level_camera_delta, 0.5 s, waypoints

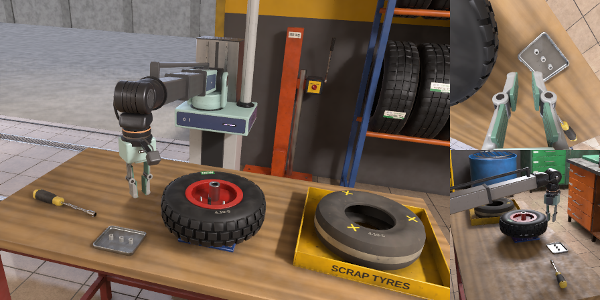R -185 426 739, 0 100 0, -80 0 -59, 18. Base. Camera 586, 2 39 92, 100 -5 0

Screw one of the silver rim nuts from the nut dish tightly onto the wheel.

R474602491500423501500
